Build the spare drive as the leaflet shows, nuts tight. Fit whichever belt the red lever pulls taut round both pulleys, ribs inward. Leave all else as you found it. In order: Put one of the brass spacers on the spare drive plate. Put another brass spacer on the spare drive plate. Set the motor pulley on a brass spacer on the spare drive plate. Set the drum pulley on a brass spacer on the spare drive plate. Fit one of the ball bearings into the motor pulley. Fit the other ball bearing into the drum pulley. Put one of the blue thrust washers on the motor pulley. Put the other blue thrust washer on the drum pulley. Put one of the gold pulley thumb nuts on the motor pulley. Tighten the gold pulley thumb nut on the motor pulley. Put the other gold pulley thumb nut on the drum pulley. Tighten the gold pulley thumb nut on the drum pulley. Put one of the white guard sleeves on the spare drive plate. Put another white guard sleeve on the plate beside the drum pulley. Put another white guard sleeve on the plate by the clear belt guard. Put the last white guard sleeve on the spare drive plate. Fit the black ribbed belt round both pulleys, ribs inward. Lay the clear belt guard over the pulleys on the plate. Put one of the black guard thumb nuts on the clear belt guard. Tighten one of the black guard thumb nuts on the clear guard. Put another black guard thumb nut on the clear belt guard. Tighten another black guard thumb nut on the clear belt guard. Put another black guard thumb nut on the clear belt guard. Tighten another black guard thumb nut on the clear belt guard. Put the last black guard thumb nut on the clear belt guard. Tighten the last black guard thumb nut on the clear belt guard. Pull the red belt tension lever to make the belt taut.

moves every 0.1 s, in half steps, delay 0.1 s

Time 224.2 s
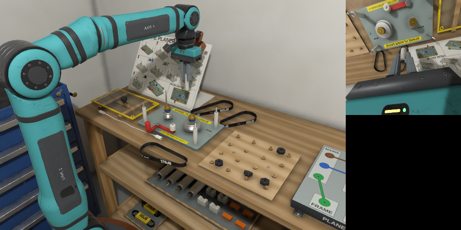C531 R507608499501600499424501565015

R399510587
R426522564
R458536536
R479542516
R493532505
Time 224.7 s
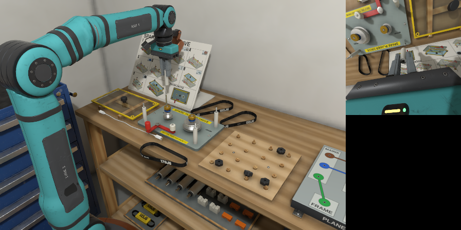C531 R488611516500600500424500565015

hold
hold
R498500499
hold
hold
hold
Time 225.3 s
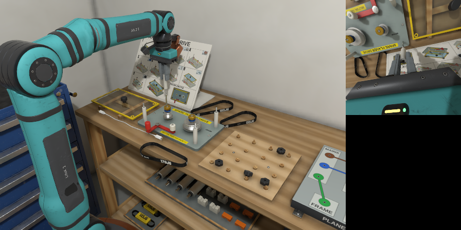C531 R487615516500600500424500565015

R499498497
hold
R502500497
hold
hold
R498498499
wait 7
R499504497
R498512496
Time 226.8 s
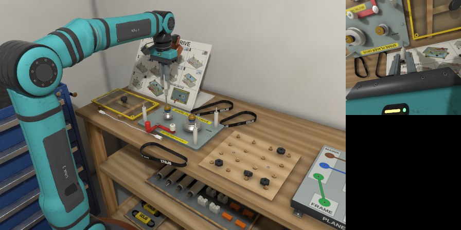C531 R488615516500600500424500565015

R498522496
R498526496
R498530499
R498530499
R498522499
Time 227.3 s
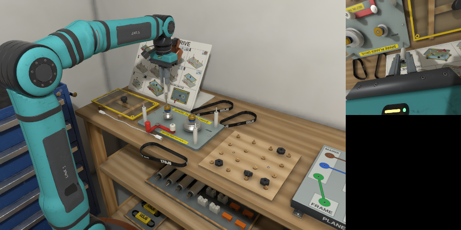C531 R487620516500600500424500565015

R500514500
R498504499
hold
R497500498
R498500496
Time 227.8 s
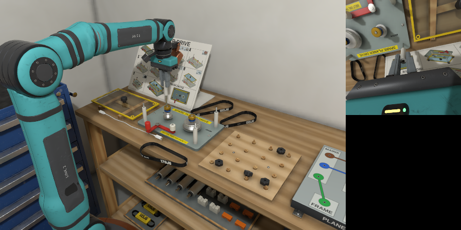C531 R487622516500600500424500565015

hold
R502498497
hold
R502498501
R500500500
